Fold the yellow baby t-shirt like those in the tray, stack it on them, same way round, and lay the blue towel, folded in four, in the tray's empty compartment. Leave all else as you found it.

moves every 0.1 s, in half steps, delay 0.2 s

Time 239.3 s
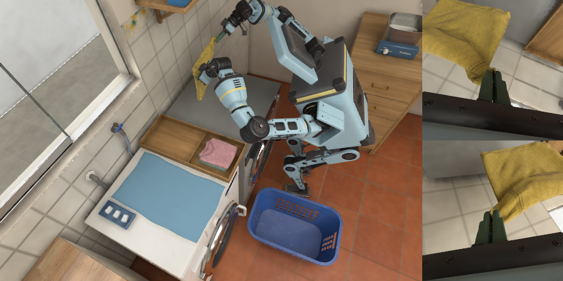C554 R491710577427567489494478403004e588711618 L467710502445566551450523416003e528710414

hold
L498498499
hold
hold
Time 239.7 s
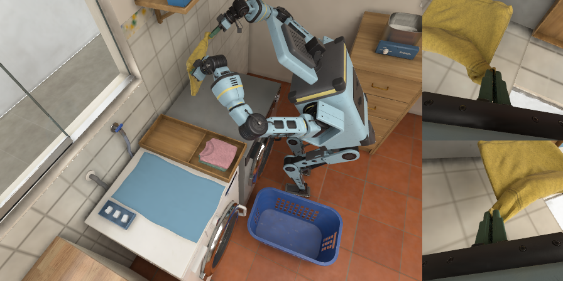C554 R485705579421560489497478402004e586711616 L461705504441560554447522418003e527710417

hold
R500500500
hold
hold
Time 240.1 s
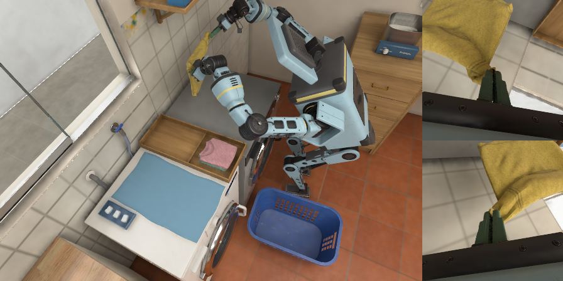C554 R485705579421560489497478402004e586711616 L461705504441560554448522418003e527710417

hold
hold
hold
hold
